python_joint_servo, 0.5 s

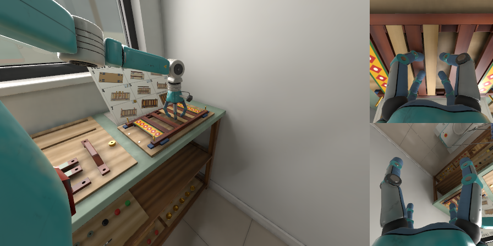R joints 92 30 -51 85 94 -113 -14, 444 -61 394, 0 0 -100, 0 100 0, 126, tips 0 -73 123, 72 0 123, 0 72 123, -72 0 123. L joints 48 55 -56 62 -103 76 -122, 516 456 41, -1 0 -100, -70 -71 1, 44, tips 0 30 123, 28 0 123, 0 -28 122, -30 0 124. Torso joints 535. Base. Head 42 32. Camera 143 60 331, 63 57 -53, 67 -74 0
right.servo_j([1.614, 0.519, -0.893, 1.486, 1.643, -1.968, -0.248])
right.gripper.move(0.126)
right.move_thumb(0.000, -0.073, 0.123)
right.move_index(0.072, 0.000, 0.123)
right.move_middle(0.000, 0.072, 0.123)
right.move_ring(-0.072, 0.000, 0.123)
left.servo_j([0.844, 0.961, -0.970, 1.082, -1.806, 1.323, -2.121])
left.gripper.move(0.044)
left.move_thumb(0.000, 0.030, 0.123)
left.move_index(0.028, 0.000, 0.123)
left.move_middle(0.000, -0.028, 0.122)
left.move_ring(-0.030, 0.000, 0.124)
torso.move(0.535)
base.move(0.000, 0.000, 0.000)
head.move(0.731, 0.556)

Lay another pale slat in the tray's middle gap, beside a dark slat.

right.servo_j([1.614, 0.519, -0.892, 1.487, 1.644, -1.969, -0.247])
left.servo_j([0.847, 0.975, -0.968, 1.104, -1.802, 1.335, -2.111])
left.gripper.move(0.052)
left.move_thumb(0.000, 0.031, 0.123)
left.move_index(0.034, 0.000, 0.124)
left.move_middle(0.000, -0.035, 0.124)
left.move_ring(-0.031, 0.000, 0.123)
